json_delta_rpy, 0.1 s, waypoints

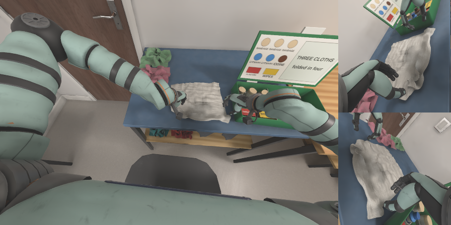R 411 -230 891, 0 0 -100, 89 45 0, 31, tips 13 17 105, 18 61 106, 4 61 105. L 408 -5 890, 0 0 -100, -84 54 0, 31, tips 13 -17 105, 18 -60 105, 4 -61 105. Base. Head 6 54. Camera 132 6 1340, 46 6 -88, 10 -99 -1

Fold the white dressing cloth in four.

{"right": {"position": {"x": 14.4, "y": 6.5, "z": 10.0}, "rotation": {"roll": 0.0, "pitch": 0.1, "yaw": -6.0}, "thumb": {"thumb_x": 0.0, "thumb_y": -0.7, "thumb_z": -0.6}, "index": {"index_x": 0.3, "index_y": 0.8, "index_z": -0.3}, "middle": {"middle_x": 0.0, "middle_y": 0.5, "middle_z": -0.1}}, "left": {"position": {"x": 9.0, "y": 10.9, "z": 10.0}, "rotation": {"roll": 0.1, "pitch": 0.1, "yaw": 6.5}, "thumb": {"thumb_x": 0.0, "thumb_y": -0.1, "thumb_z": 0.0}, "index": {"index_x": 0.0, "index_y": -0.1, "index_z": 0.0}, "middle": {"middle_x": 0.0, "middle_y": -0.7, "middle_z": -0.1}}, "base": {"forward": -0.3, "left": 0.1, "turn_left": 0.0}}
